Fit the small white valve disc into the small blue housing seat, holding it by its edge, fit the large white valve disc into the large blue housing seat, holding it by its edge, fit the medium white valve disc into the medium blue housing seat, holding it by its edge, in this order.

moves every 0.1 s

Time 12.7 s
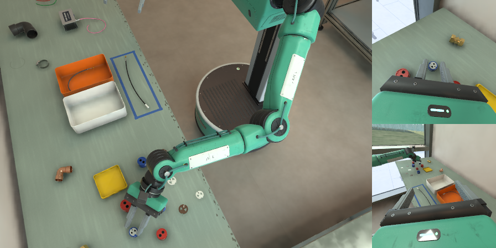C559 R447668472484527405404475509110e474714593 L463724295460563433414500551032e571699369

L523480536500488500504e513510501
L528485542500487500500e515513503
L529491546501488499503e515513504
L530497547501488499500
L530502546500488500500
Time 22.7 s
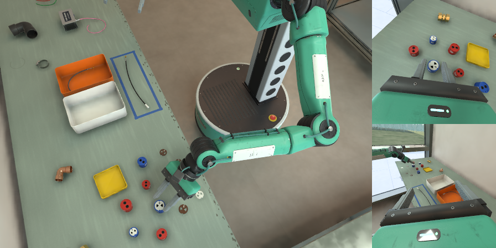C559 R447668472484527405404475509110e474714593 L484721314441565451436500577040e606696363

L525487511500484500500
L530490513500483500500
L534494513500482500500e513502503
L535499514500482500500e513504504
L534503513500483499500e511504504
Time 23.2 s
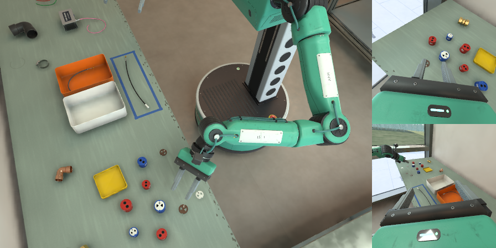C559 R447668472484527405404475509110e474714593 L500717320459564435415499553040e614695364

L532506512500483499500
L526509510500484500500
L520510507500486500500
L513510504501489499500
L508510503501491499500
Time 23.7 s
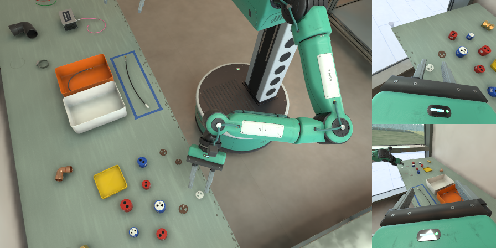C559 R447668472484527405404475509110e474714593 L513722324478565427404500528040e617698366

L505509502500495500500
L503506500499498500500
L502503500
L501502501
hold
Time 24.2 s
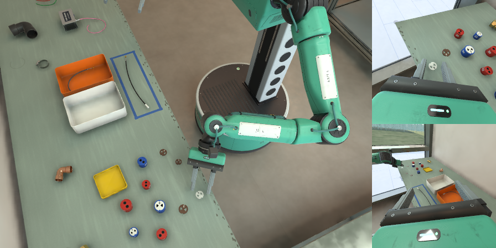C559 R447668472484527405404475509110e474714593 L514725324482565426403500523040e616700367

L500499501
hold
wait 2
L500503498500500500496
L499507495
L499509496
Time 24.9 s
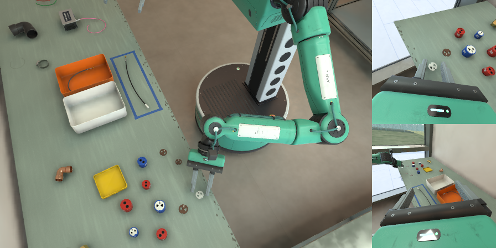C559 R447668472484527405404475509110e474714593 L514727323482565426403500523036e616701367

L500508498501500500500
L501506500
L501503501
L500501501
hold
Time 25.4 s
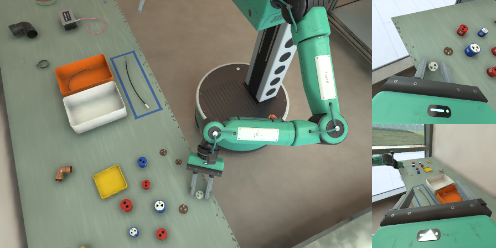C559 R447668472484527405404475509110e474714593 L514731322482565427403500523036e616702367

hold
hold
hold
L501499501500500500486
hold
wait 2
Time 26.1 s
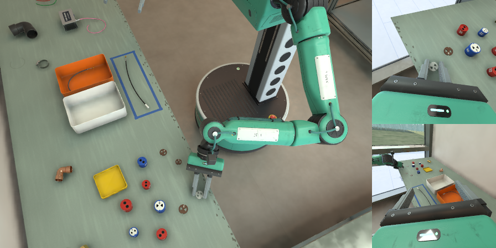C559 R447668472484527405404475509110e474714593 L514731322482566427403500523025e616702367

L499492502
L497482504499502500500
L493476507499507500500
L488476510500513500500
L482478513500517500500
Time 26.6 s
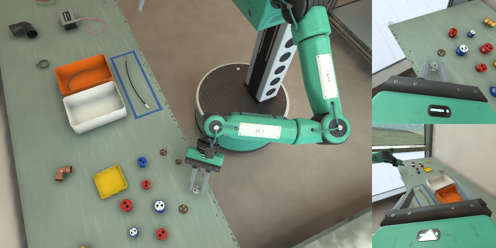C559 R447668472484527405404475509110e474714593 L510723324475565428406500533025e616698365

L477481516500519500500
L473485519500519501500e494499498
L471488522500519501500e491503500
L469491524500519500500
L467493524500519500500
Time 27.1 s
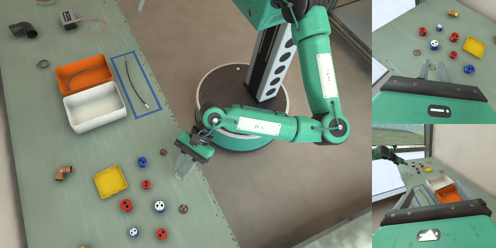C559 R447668472484527405404475509110e474714593 L497716334454565440421500561025e613696364

L467497524500519500500
L468500524500519501500
L470502522500519501500
L472504521500520500500
L476506518500519500500
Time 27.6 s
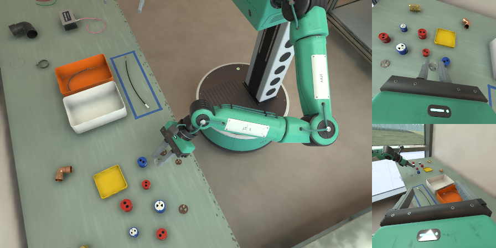C559 R447668472484527405404475509110e474714593 L478716347434565463451500587025e605698364

L481507514500517501500
L486507511500514501500e493503501
L490507508500511500500e494504501
L494507505500508500500
L497506502500505500500
